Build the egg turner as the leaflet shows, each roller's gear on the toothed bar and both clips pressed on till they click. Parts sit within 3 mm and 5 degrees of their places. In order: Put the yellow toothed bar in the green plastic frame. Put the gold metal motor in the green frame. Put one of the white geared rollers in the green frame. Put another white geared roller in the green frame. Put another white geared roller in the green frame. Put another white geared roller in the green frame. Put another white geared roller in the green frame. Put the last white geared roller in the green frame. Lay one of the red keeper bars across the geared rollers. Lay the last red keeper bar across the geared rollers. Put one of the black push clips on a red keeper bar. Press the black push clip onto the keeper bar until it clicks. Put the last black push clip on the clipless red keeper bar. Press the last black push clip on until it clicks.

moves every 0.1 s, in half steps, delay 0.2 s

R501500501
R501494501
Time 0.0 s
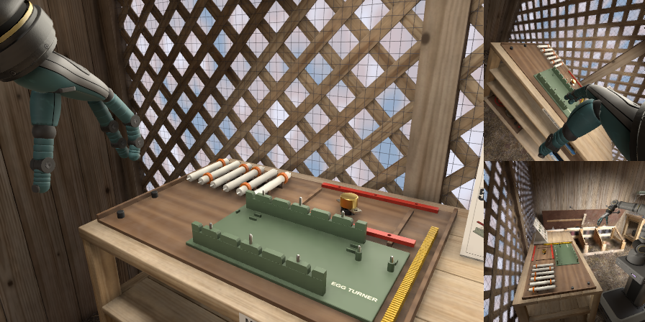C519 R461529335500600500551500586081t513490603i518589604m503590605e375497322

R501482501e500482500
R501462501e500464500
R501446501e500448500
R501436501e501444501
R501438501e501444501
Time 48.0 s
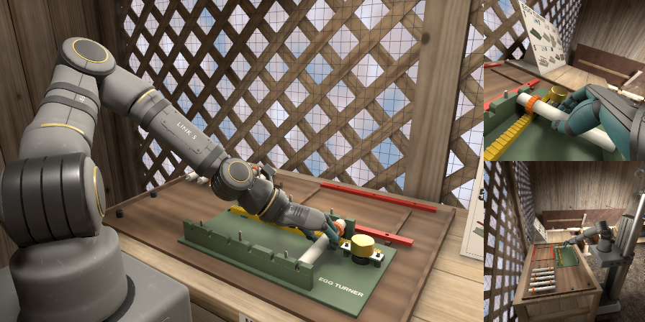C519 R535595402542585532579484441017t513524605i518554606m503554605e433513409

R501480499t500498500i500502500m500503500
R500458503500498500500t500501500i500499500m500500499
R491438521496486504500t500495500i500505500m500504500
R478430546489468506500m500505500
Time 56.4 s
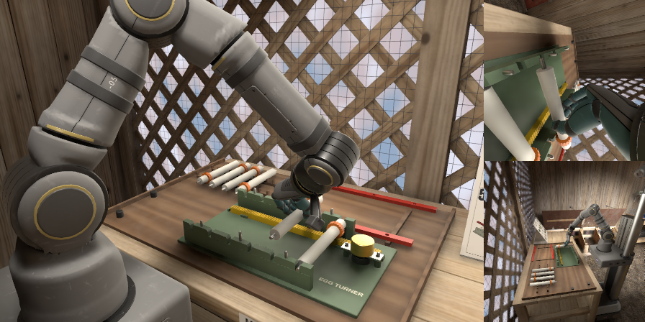C519 R525585409535581546421500561016t512524605i518553606m504553605e473491372

hold
hold
R500500500
hold
R500502500
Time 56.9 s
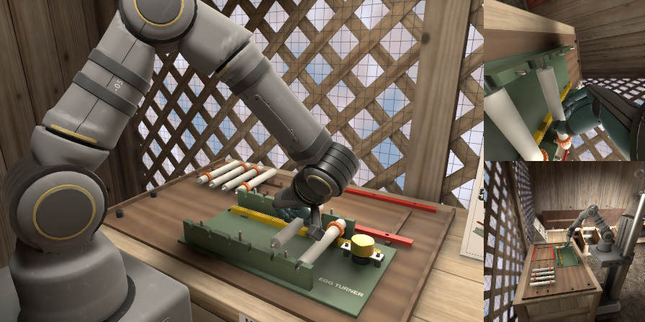C519 R525588409536582546421501561016t512524605i518553606m504553605e475493373

R501514501
R503528503503502500500
R503536503
R501534501
R501526501
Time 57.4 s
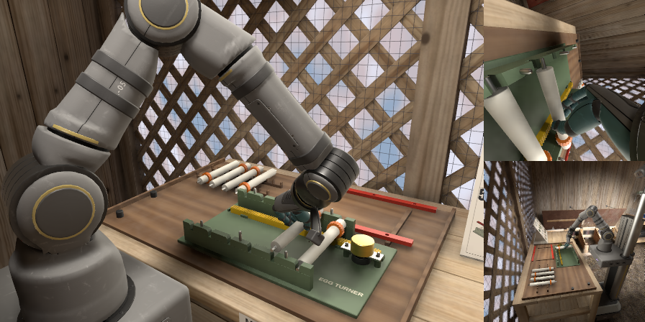C519 R525591409536581546421500562016t512524605i518553606m504553605e476494374

R500518500
hold
hold
hold
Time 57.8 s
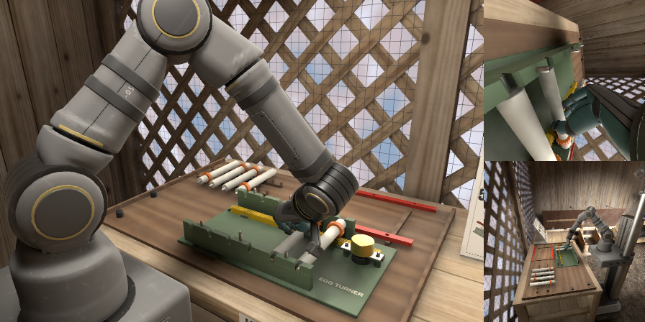C519 R525595409536581546421500562016t512524605i518553606m504553605e479497375

R501502501t501507498i500494498m500499500
R501504501t501500500i500499500m500499500
R501502501t500499500i500501500m500501500
R500496500t500499500i500502500m500502500
R500478500t500498500i500502500m500503500
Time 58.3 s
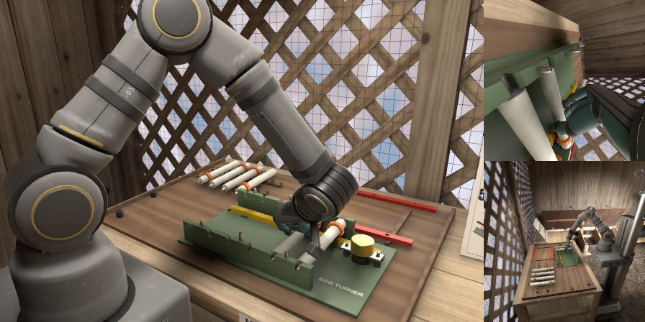C519 R525595409536581546421500562017t512523605i518553606m504553605e479497375

R499458504t500498500i500503500m500503500
R491438524t501496500i500507499m500505500
R478432551t501500500i500503499m500501500
R461448590t501497499i500504499m500503500
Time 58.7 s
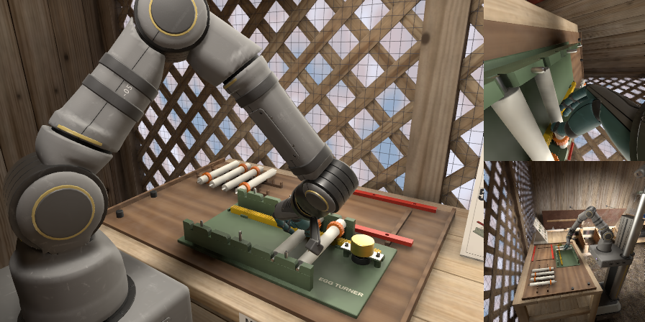C519 R525593409536581546421500562022t511521605i518556606m504556605e478495374

R447474618499500501500t501498500
R439492636
R436500641t500499500m500501500
R436500641
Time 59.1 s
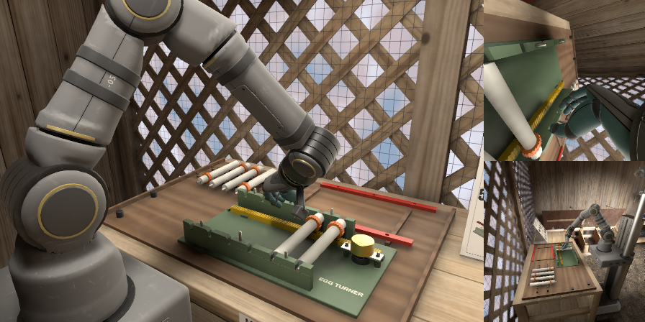C519 R520584422536581546421500562029t513518604i518561605m504560605e469490374

R436502641500498500500
R436502641
R436502641
R436500641
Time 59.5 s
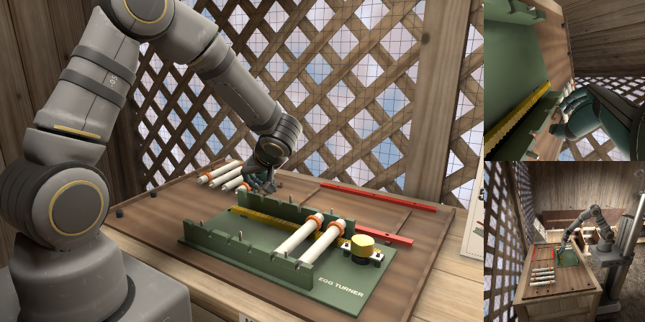C519 R509584446536582545421500562031t513517604i518561605m504561605e465491380

R436500641
R436500641
R436500641
R436502641500500500500
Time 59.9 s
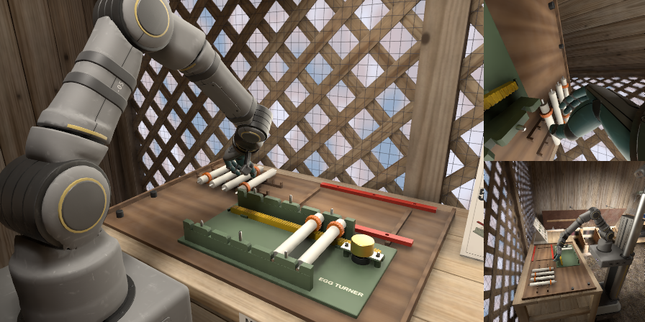C519 R498584470535582545421500561031t513517604i518561605m504561605e463495389

R438502640
R441506637
R445512627
R458530596
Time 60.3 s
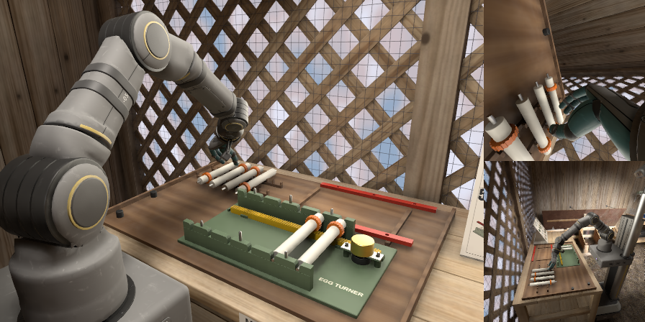C519 R487585494535582545421500561031t513517604i518561605m504561605e459504400

R474546561
R489548529
R497536511501498501500
R501520501
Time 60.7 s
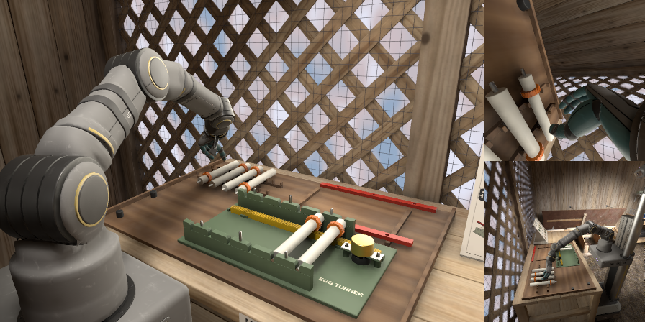C519 R479589512535582545421501561031t513517604i518561605m504561605e456518410

hold
hold
hold
hold
